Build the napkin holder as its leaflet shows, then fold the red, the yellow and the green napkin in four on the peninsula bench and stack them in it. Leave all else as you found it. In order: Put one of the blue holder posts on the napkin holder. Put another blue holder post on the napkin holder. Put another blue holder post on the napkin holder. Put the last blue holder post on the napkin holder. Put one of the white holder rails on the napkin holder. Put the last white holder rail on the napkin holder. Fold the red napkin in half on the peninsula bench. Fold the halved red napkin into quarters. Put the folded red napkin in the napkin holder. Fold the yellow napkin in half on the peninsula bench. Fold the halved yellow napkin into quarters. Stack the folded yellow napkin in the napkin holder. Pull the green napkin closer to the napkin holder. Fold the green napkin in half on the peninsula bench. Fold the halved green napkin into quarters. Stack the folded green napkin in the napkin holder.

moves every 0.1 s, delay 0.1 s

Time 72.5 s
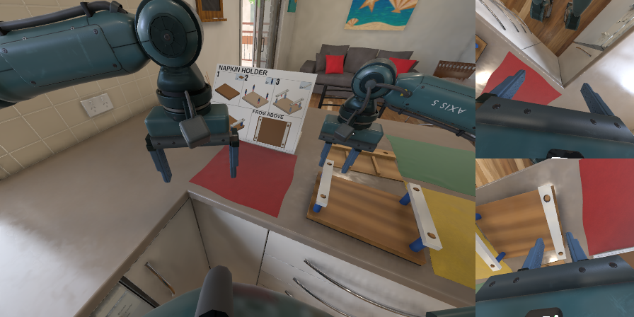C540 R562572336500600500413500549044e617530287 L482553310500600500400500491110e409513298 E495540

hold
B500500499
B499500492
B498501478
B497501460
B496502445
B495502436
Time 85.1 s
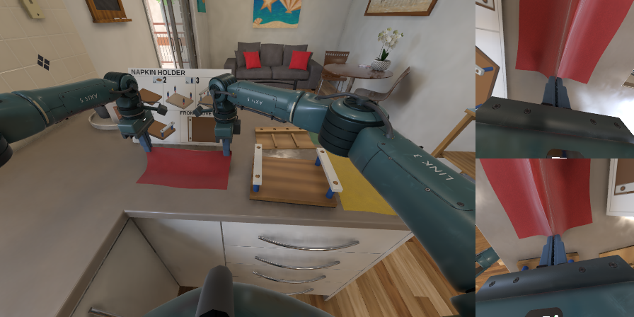C540 R491580370500600503507497600002e545529317 L423580375501600503493503400002e407524300 E495540

R500459512502499499500 L500458510502499500500
R499478502503499500500 L499478501503499500500
R499500490504500500500 L498500489504499500500e474491485
R499514478505500500500 L498515477505500500500
R499517470506500500500 L499518470506500500500
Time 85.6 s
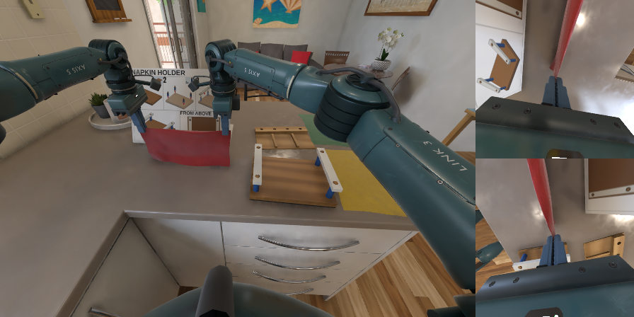C540 R491569371500600509506491599002e548524317 L422569375501600509495509401002e401518296 E495540

R499519463507500500500 L499520464507500500500
R499521459508500500500 L499520460508500499500
R498524459507500499500 L499523459508500499500
R498526461507500499500 L499526461507500499500
R498528463506500500500 L499529463507500499500
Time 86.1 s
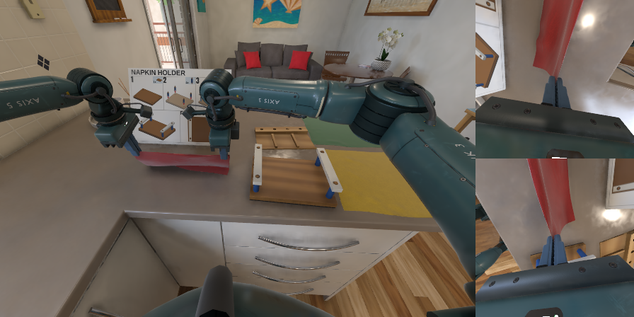C540 R490580352501597522506478597002e561527318 L421580356501597523495523403002e380521277 E495540

R499529465506500500500 L500529465506501499500
R499527468506500500500 L500527468506501499500
R499524471505500500500 L499524472505500500500
R499519476503500500500 L499519476503500500500
R499514482502500500500 L500514481502500500500
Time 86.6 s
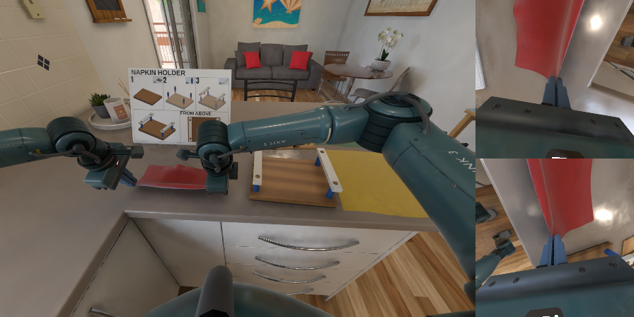C540 R489594335501594533506467594002e562531318 L421594339502594533495533406002e371528264 E495540

R499508489 L500508489
L500504496
R500500500
hold
R500500500501500500528 L500500500500500500528
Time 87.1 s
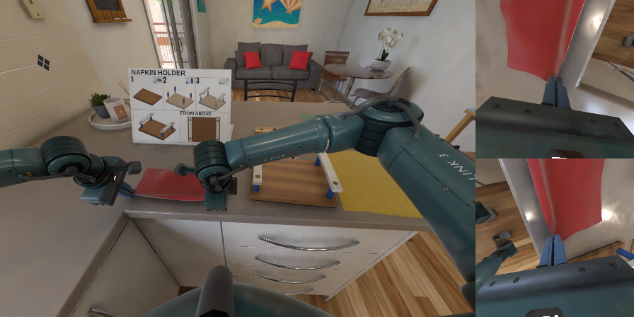C540 R488597331502594534506466594002e561532318 L420597335502594535495535406002e370529261 E495540

hold
hold
hold
hold
hold
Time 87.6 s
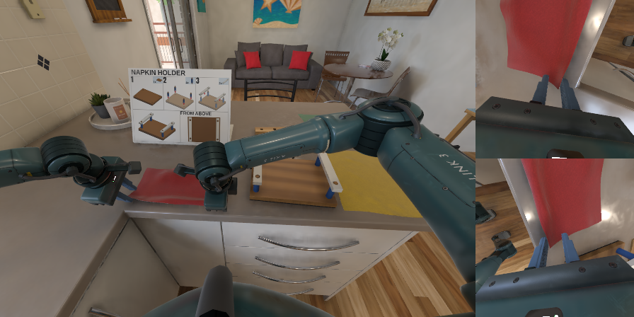C540 R488597331502594535506465594030e561532318 L420597335502594535495535406030e370529261 E495540

hold
R500493497 L500491496e499494496
R500483492 L500479491500500500540
R500468493 L506476492499508501540
R500457497500500499524e502474497 L515484497497519503540
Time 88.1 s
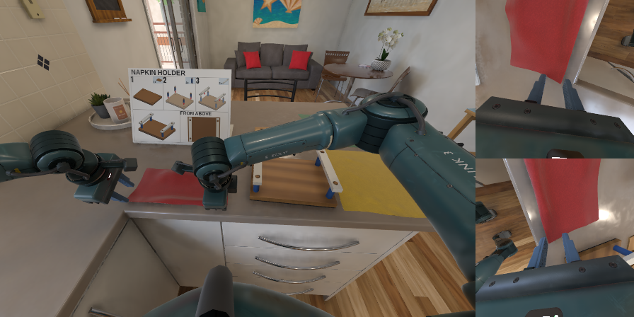C540 R488590329501594535506465594030e561529318 L421590332503594534491534406044e369527259 E495540

R505453505e506471495 L522492504495528505534
R511455510 L526497507494533506500
R525468513498500500500 L528499509494534507500
R539484512495500500500 L528501509494534507500e519490531
R548496511494500500500 L527501509494535506500
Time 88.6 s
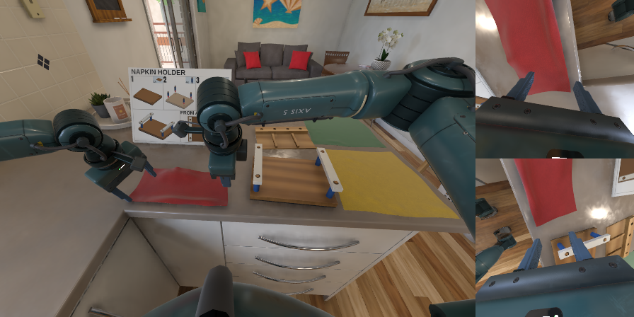C540 R498570333502595532505468595054e572519315 L435588336508597521438521424078e377523272 E495540

R550500509494500500500 L527499509494535506500
R550501509495500500500 L526500509495535506500
R550501509495500500500 L526500509495535506500
R550501510495500500500 L525500509494534506500
R550501510495500500500 L525499509495533506500
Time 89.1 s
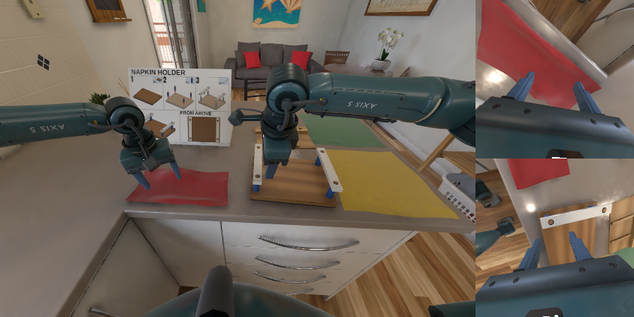C540 R525571338501597522505478597054e596523305 L448588340505600506403507475078e390521288 E495540

R549501510495500500500 L520500507496527505500
R547501509495500500500 L514500505497519504500e519497514
R537500507 L507499503498511502500e511496507
R526500505498500499500
R513500502
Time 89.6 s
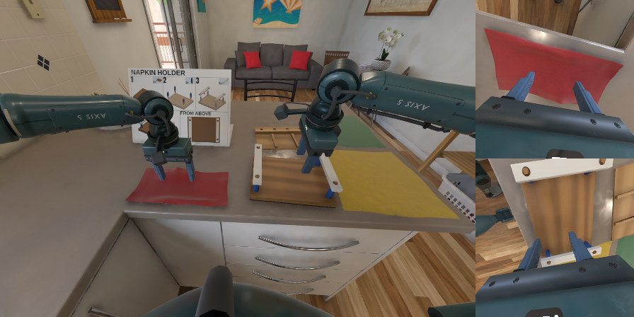C540 R546571342501599515505485599054e610526295 L455588342500600499400500506078e398521294 E495540

R505500501
hold
hold
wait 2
L500507505
L500514509500501500500
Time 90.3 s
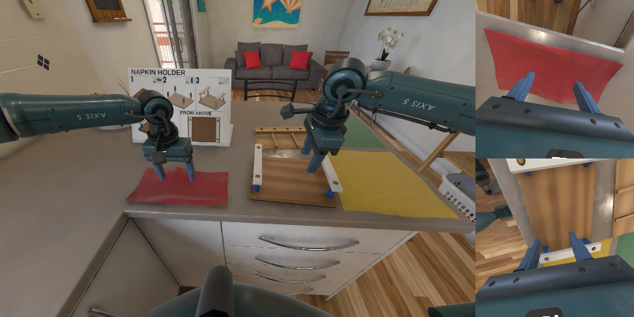C540 R548571342501599515505485599054e610526295 L455588343501600500400501505078e399521295 E495540

L499519510500502500500
L499519508
L500518504
L500518501
L500515500
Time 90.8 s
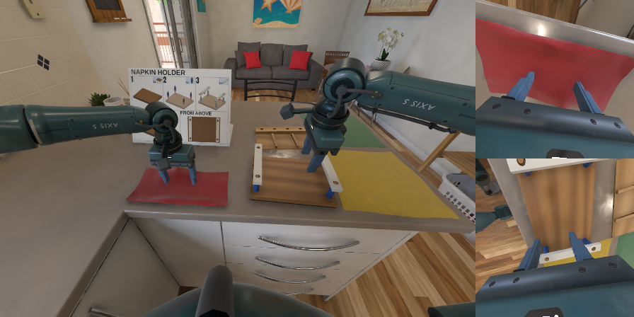C540 R548571342501599515505485599054e610526295 L455597346500600500400500507078e401526297 E495540

L500512500
L500507500
hold
hold
L500504499500500500494
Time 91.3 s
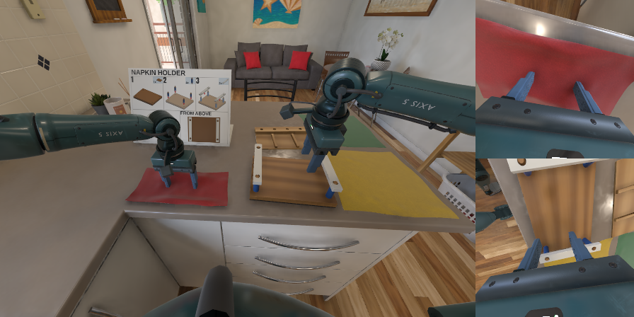C539 R548571342501599515505485599054e610526295 L455601347500600500400500507078e401528297 E495540

L500503500500500500490
L500504500500500500490
L500504499499500500490
L500504499499500500490
L499503499499500500490
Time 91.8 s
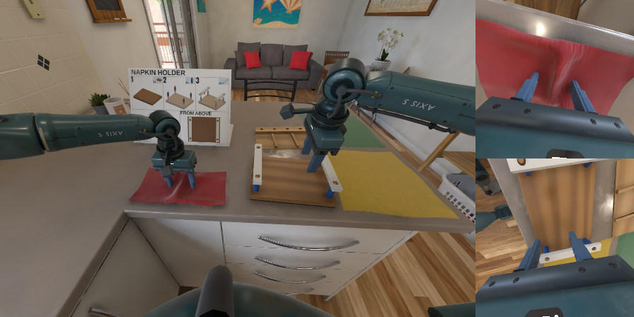C539 R548571342501599515505485599054e610526295 L455601347500600500400500507056e401528297 E495540

L499504499500500500490
L499504500500500500490
L500504500500501500490
L500503499499501500490
L500504499499500500490
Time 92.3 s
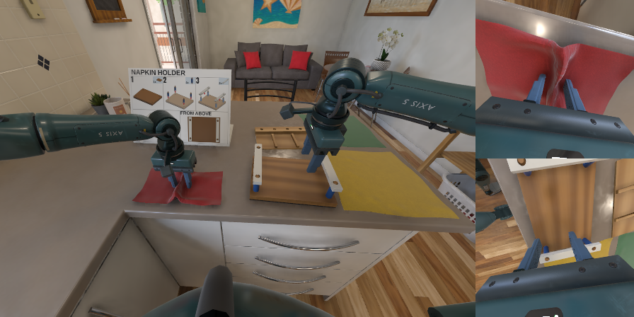C540 R548571342501599515505485599054e610526295 L455601347500600501400500508032e401528297 E495540

L499504499500500500490
L499504499500500500490
L499503499499500500490
L500504499499500500491
L500504500500500500495
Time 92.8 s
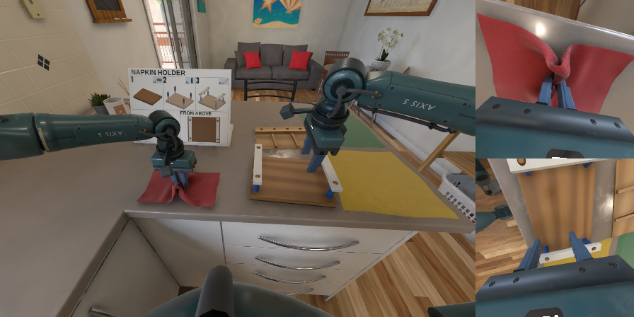C540 R548571342501599515505485599054e610526295 L455601347500600500400500508008e401528297 E495540

hold
hold
hold
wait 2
L504493501499494500500
L508480504499488500500
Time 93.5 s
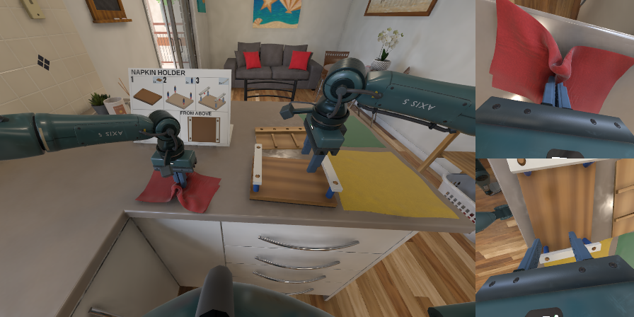C540 R548571342501599515505485599054e610526295 L455600347500600500400500505003e401527297 E495540

L513466507500483500500
L515459508500481500500e513477503
L516456509500479500500
L517458509500478500500
L519465509501475500500
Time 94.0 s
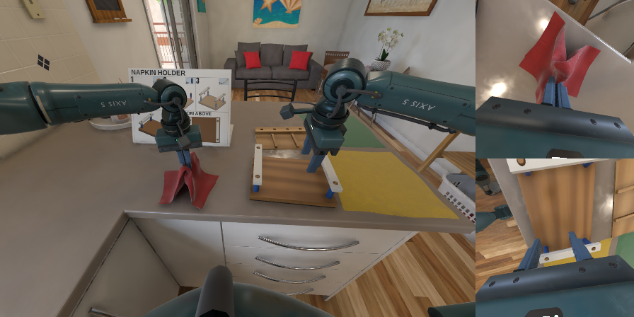C540 R548571342501599515505485599054e610526295 L463580351501600500405501470003e409517299 E495540

L520474510502471499500
L521482511502467498500
L520487511502465498500
L520490511502465499500
L521492511503465499500e522491504
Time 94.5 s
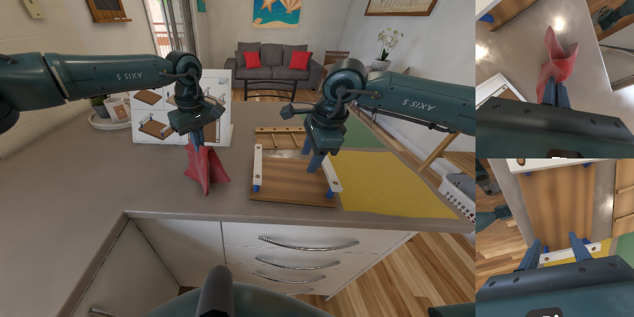C540 R548571342501599515505485599054e610526295 L474570356502600504438504422003e419512302 E495540

L521493511503465498500e522491503
L521493510503465498500
L518498506503469498500
L515504500504475498500
L507514488507486499500
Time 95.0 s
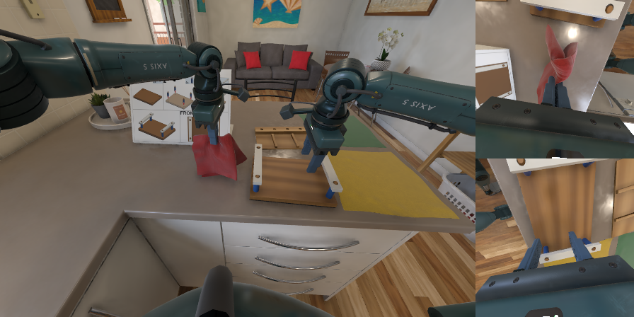C540 R548571342501599515505485599054e610526295 L484568360501599510490510401003e428509303 E495540

L501522475510495499500
L498525465513499499500
L499524461515500499500
L499524460515501499500e485485488
R500500500 L499526460514501499500
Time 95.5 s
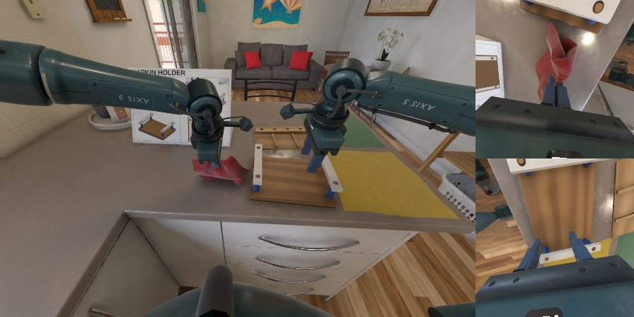C540 R548571342501599515505485599054e610526295 L484580343502594534495534406003e417503298 E495540

L499527462513500499500
L499527464513500499500
L499525468512500499500
L499522473509500499500
L500517479506499499500
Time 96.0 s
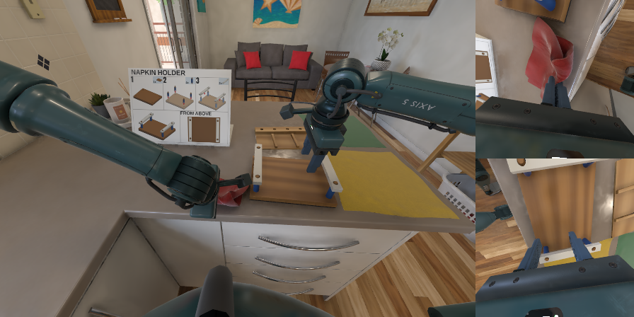C540 R547571342501599515505485599054e610526295 L483594325503584554495554416003e419504299 E495540

L500512484504499499500
L500506491
L500502497
hold
L500500500
L500500500500500500519
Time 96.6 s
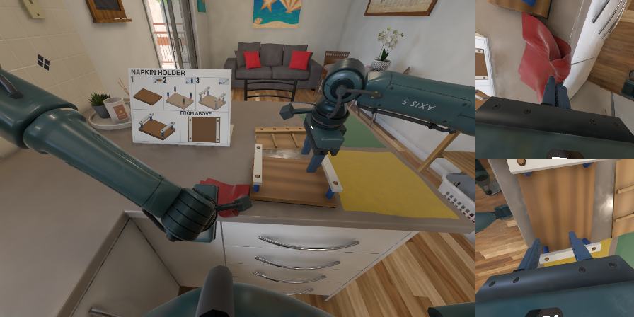C540 R547571342501599515505485599054e610526295 L483597321503582557496557418003e421507301 E495540

hold
hold
hold
L500499499
L499493491e502491497
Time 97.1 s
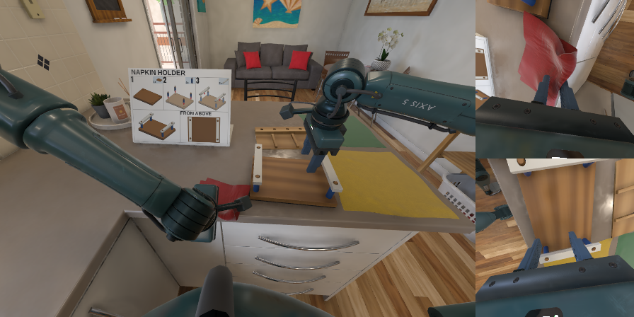C540 R547571342501599515505485599054e610526295 L483597321503582557496557418022e421507301 E495540

R498500499 L496485485e498485493
R489500496501500500500 L486479488496500501500e481480484
R477501493503500500500 L473476497492500501500
R463501490505500500500e482493515 L464476507489500501500
R454501486507500500500 L460479514487500501532
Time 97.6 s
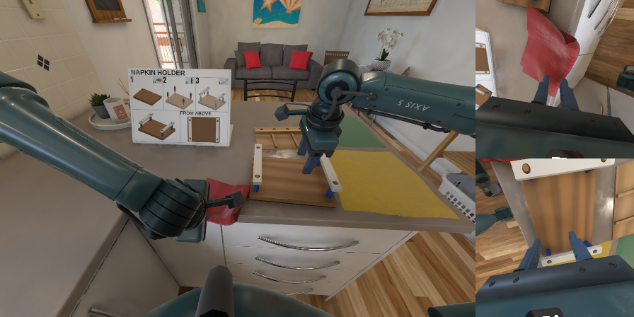C540 R541571340501598518505482598054e606525299 L475588317503586550496551414022e408498290 E495540

R450501485507500500500 L458481518487500500500
R450501485507500500500 L458483520488500500500
R450501485507500500500 L458486523491501501500
R450501485507500500500 L458489525493501501500e473518484
R450502485508500500500 L458490526493500501500e477520488
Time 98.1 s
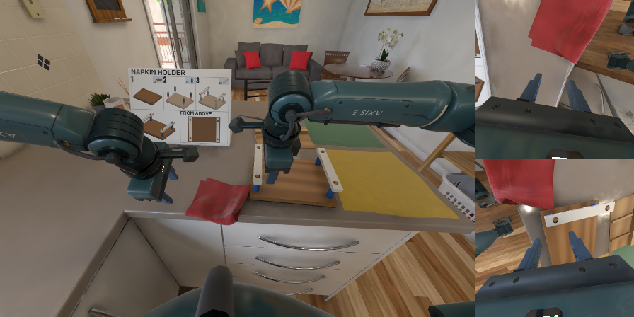C540 R515572332502595531505469595054e586521311 L453578327502595532495532405054e388501276 E495540

R451503484508500500500 L457492527493500501500e484515491
R455510482511500500500 L458491527494500501500
R461518480515500500500 L458492527494500501500
R467527477519500500500 L460492526495500501500
R474532477520500500500 L462492524495500501500
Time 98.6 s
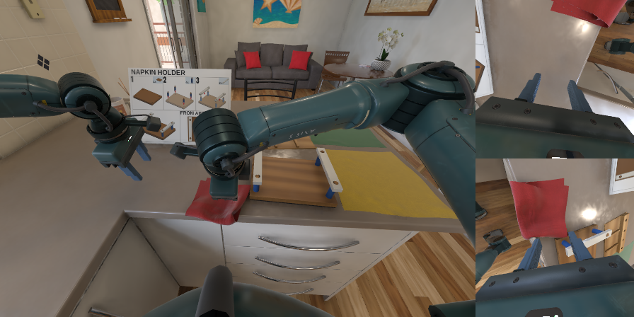C540 R491577323503586551505449586054e557520317 L431574342502598520495520402054e383507274 E495540

R479534478519500500500 L471494518496500501500
R483533482516500500500 L482496512
R490527489509500500500 L492498506499500501500
R497520496
R500511500
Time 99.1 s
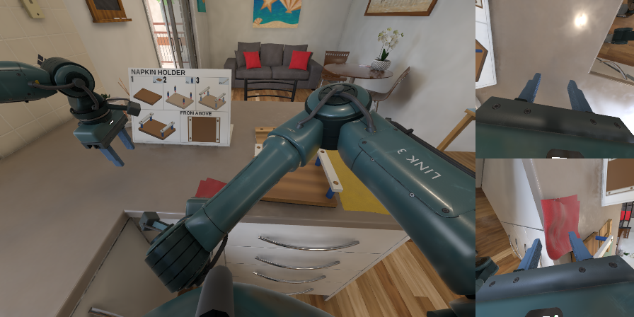C540 R482594315504570572504428569054e536528316 L420571349501599515495515401054e384508275 E495540

hold
hold
hold
hold
R501508503
R502516506
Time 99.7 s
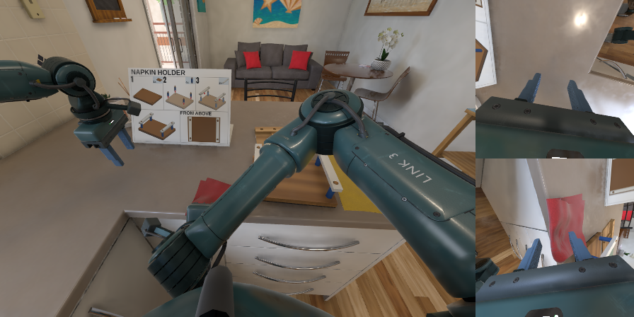C540 R482596315504570571504429570054e536529316 L420571349501599515495515401054e383508275 E495540

R503516514
R503510520
R502500519
R500491514e508489501
R500486506
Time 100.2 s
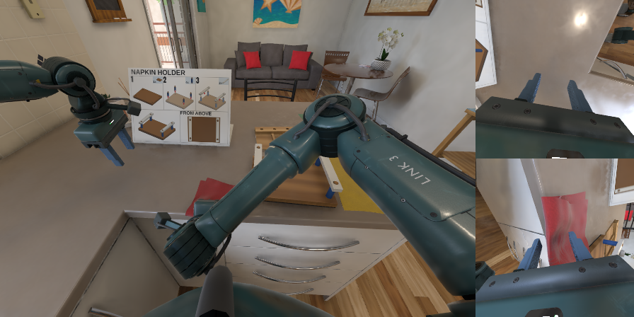C540 R483600323504570571504429570054e540529317 L420571349501599515495515401054e383508275 E495540

R500486501500500500486
R500491497
R500496495501500500473
R500500493
R500503493500500500477
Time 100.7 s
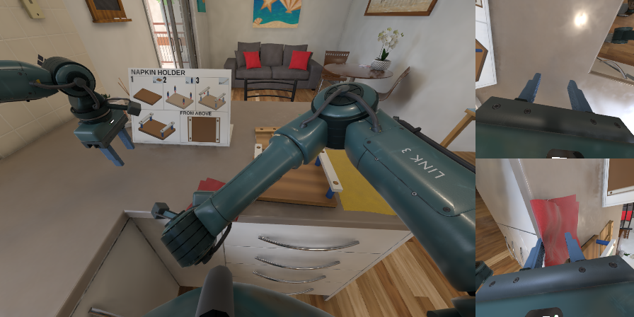C540 R483595322504570572504428569031e540527317 L420571349501599515495515401054e383508275 E495540

R499505494
R499505494500500500482
R500505495
R500505495
hold
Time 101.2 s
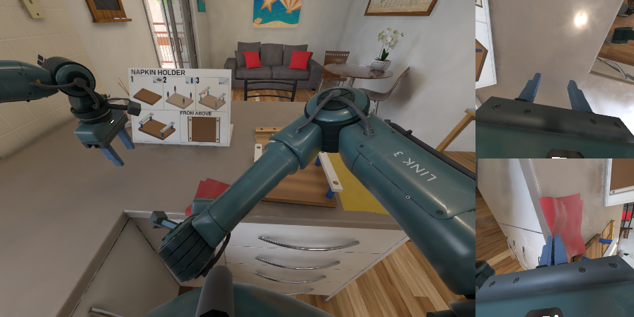C540 R483598319504570572504428569002e538529316 L420571349501599515495515401054e383508275 E495540

R500500499
hold
hold
hold
R500490509496500500500
R501479519492500500500
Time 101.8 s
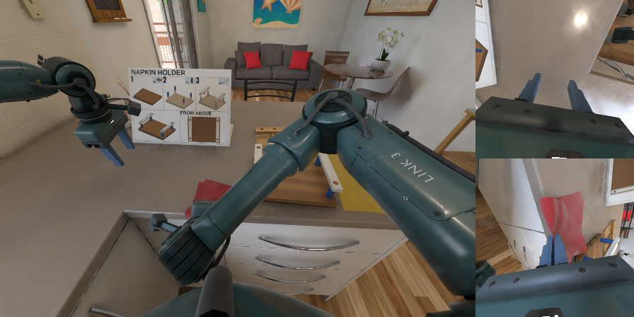C540 R483598319504570571504429570002e540528317 L420571349501599515495515401054e383508275 E495540

R502469528489500500500
R501463534487500500500
R501459537486500501500
R501458538485500501500
R502459538485500501500
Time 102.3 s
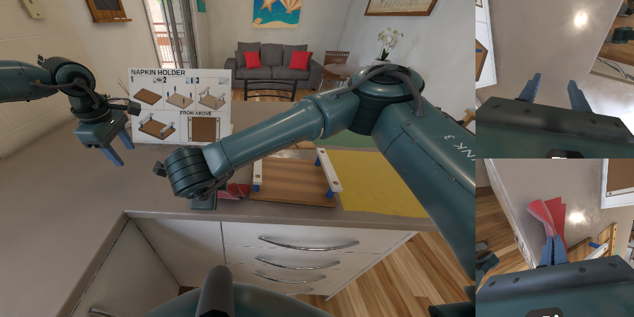C540 R484579335503584554505446584002e556518316 L420571349501599515495515401054e383508275 E495540

R502459538486500501500
R501459537486499501500
R502459537486499500500
R504461537486500500500
R507464536486500500500
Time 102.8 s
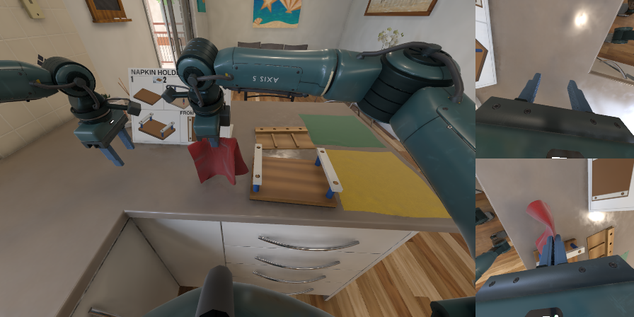C540 R485557354501596529505471596002e554513315 L420571349501599515495515401054e383508275 E495540

R519471533489501500500
R533479530493502500500
R546489526496502500500
R551496521498502500500
R553500518498503500500
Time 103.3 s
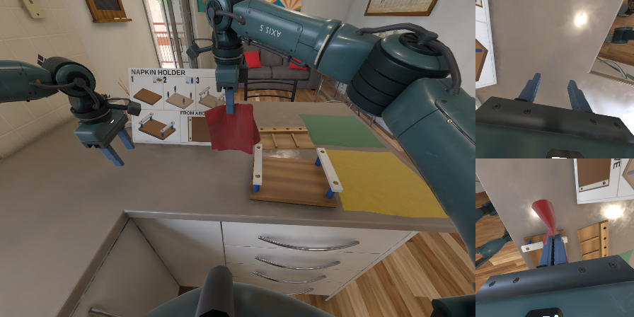C540 R501546370501599513508487599002e556512315 L420571349501599515495515401054e383508275 E495540

R553501517498503500500
R553501517498503500500
R553501517
R552502516499502500500
R549506515498502500500
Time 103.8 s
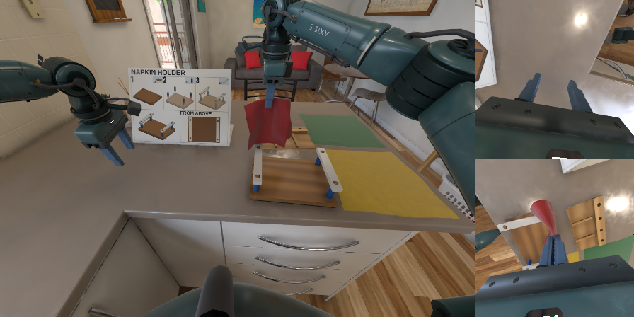C540 R529546378501599511512489599002e571513314 L420571349501599515495515401054e383508275 E495540

R541517510
R531529504500501499500
R519535494502501499500
R508535485505500499500
R500530475509500499500
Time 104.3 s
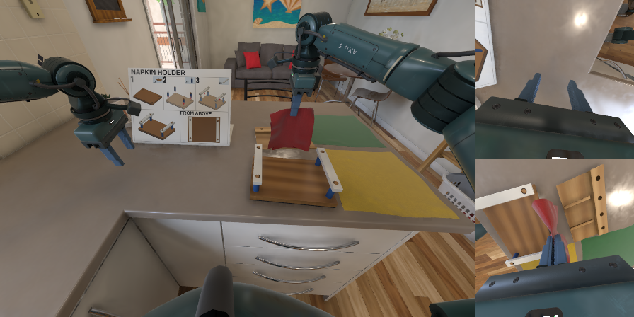C540 R546559380502599511514489598002e585521311 L420571349501599515495515401054e383508275 E495540

R496525467512500499500
R495523462514500499500
R494524461515500499500
R494527462514499499500
R495528464512499498500e519508486
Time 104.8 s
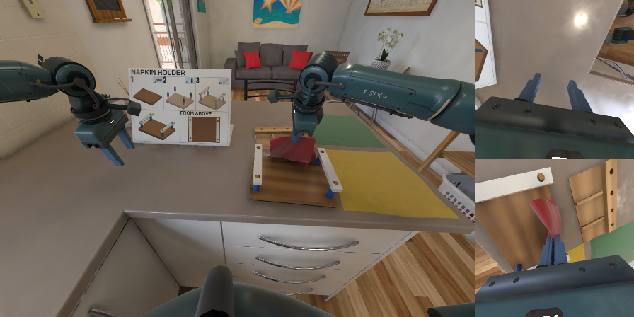C540 R544573362505593535513464593002e604527300 L420571349501599515495515401054e383508275 E495540

R495529466511500498500
R495528467511500499500
R495526469510500499500
R496522473508500499500
R497518479506500500500
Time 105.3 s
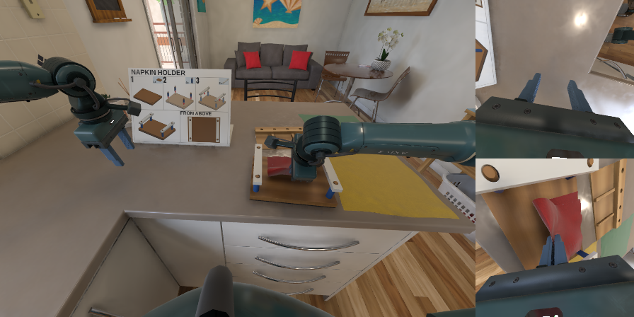C540 R541587345508584553512446583002e609533297 L420571349501599515495515401054e383508275 E495540

R498513484504500500500
R499508490
hold
hold
R500500500
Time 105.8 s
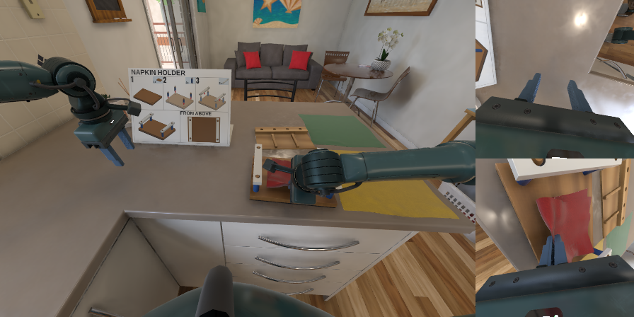C540 R540592340508582557512442581002e609535297 L420571349501599515495515401054e383508275 E495540

R500499500500500500520
hold
R500500500
hold
R500500499
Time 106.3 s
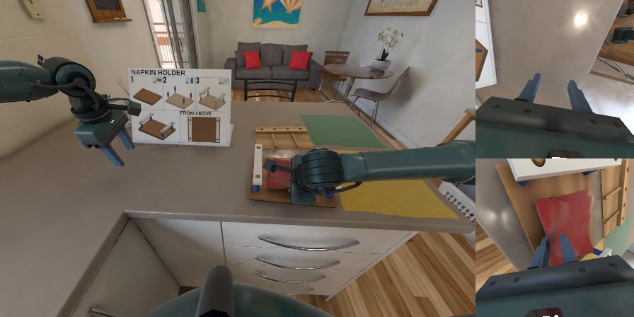C540 R540592340508582557512442581022e609535297 L420571349501599515495515401054e383508275 E495540

R500495494
R499488487
R498478486496500500500
R499469489489500501500
R500465495484500501500e501476497
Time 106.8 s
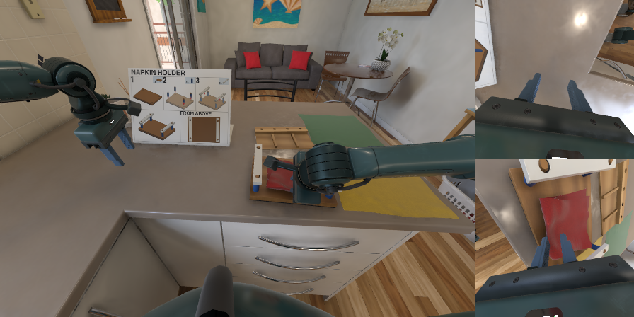C540 R540584334507585551512448585022e610531296 L420571349501599515495515401054e383508275 E495540

R501464500481500502500
R500471503484500502500
R499481502488500502500
R500491501
R500497500498500500500
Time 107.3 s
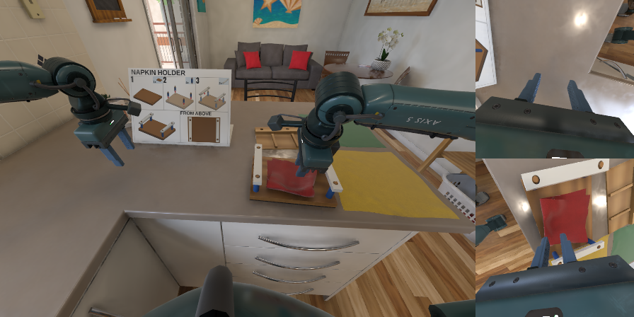C540 R540571335504596529513470595022e609524296 L420571349501599515495515401054e383508275 E495540

hold
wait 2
B500499500
B500495499
R500500500 B500491497
B500487496
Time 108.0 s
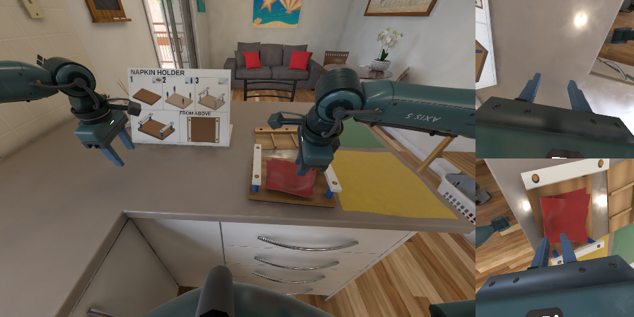C540 R540571335504596529513471595022e609524296 L420571349501599515495515401054e384508275 E495540

B499483495
B499480494
B499476493
B500473492
B499470491
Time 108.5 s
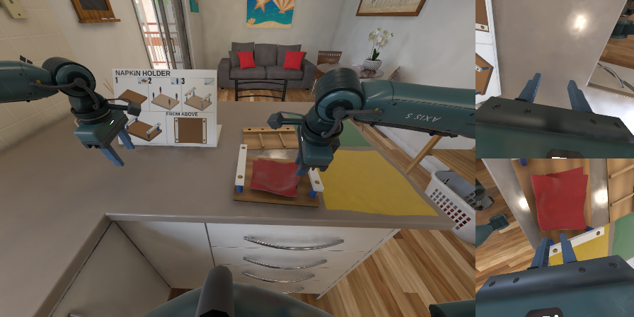C540 R540571335504596529513470595022e609524296 L420571349501599515495515401054e384508275 E495540

B499468490
B499466489
B499464488
B499462488
B499461488
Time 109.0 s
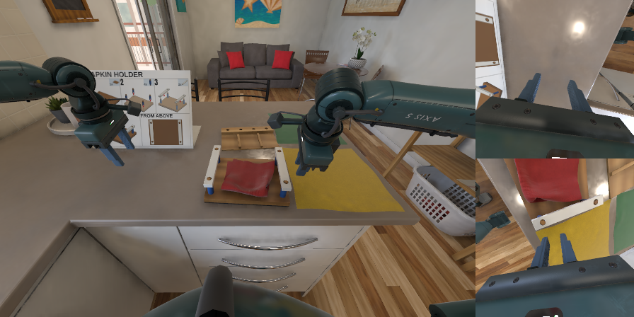C540 R540571335504596529513471595022e609524296 L420571349501599515495515401054e383508275 E495540

B499460488
B498460488
B498461488
B499462488
B499462489
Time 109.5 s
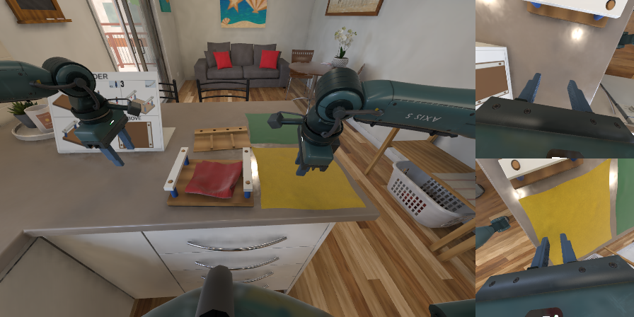C540 R540571335504596529513470595022e609524296 L420571349501599515495515401054e383508275 E495540

B499464489
B499466489
B499468490
B499470491
B499473492
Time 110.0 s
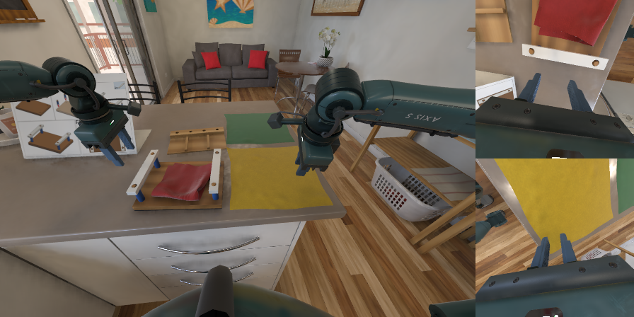C540 R540571335504596529513471595022e609524296 L420571349501599515495515401054e383508275 E495540

B500476493
B500480494
B500484495
B499488496
B499491497
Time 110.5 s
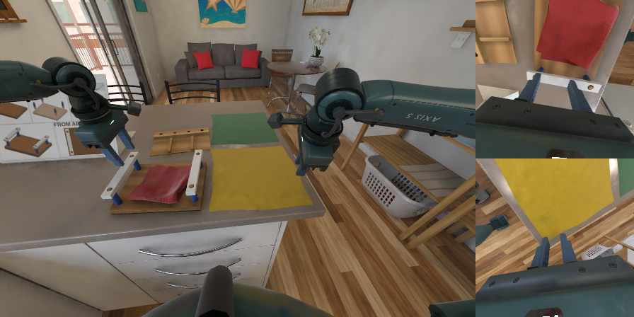C540 R540571335504596529513471595022e609524296 L420571349501599515495515401054e383508275 E495540

hold
hold
hold
hold
hold
